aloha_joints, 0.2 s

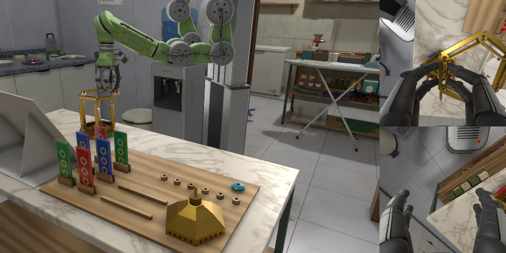R joints 13 -25 86 57 106 163 3, 451 -285 1001, 0 0 -100, 0 100 0, 126, tips 18 -74 147, 18 74 147, -18 74 147, -18 -74 147. L joints -15 -9 85 41 109 158 -9, 508 96 1028, 2 3 -100, 70 71 4, 13, tips 18 15 146, 18 -14 146, -18 -14 146, -18 15 146. Torso joints 759. Base. Camera 716 1288 1315, -41 -84 -35, -90 43 3
[-0.254, -0.155, 1.481, 0.721, 1.908, 2.749, -0.164, 0.11, 0.018, 0.015, 0.146, 0.018, -0.014, 0.146, -0.018, -0.014, 0.146, -0.018, 0.015, 0.146, 0.231, -0.438, 1.499, 0.999, 1.854, 2.852, 0.053, 1.00, 0.018, -0.074, 0.147, 0.018, 0.074, 0.147, -0.018, 0.074, 0.147, -0.018, -0.074, 0.147, 0.759, 0.000, 0.000, 0.000]

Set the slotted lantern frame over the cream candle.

[-0.374, -0.072, 1.422, 0.675, 1.965, 2.680, 0.034, 0.00, 0.018, -0.001, 0.138, 0.018, 0.010, 0.134, -0.018, 0.010, 0.134, -0.018, -0.010, 0.134, 0.232, -0.438, 1.492, 1.004, 1.857, 2.850, 0.054, 1.00, 0.018, -0.074, 0.147, 0.018, 0.074, 0.147, -0.018, 0.074, 0.147, -0.018, -0.074, 0.147, 0.760, 0.000, 0.000, 0.000]
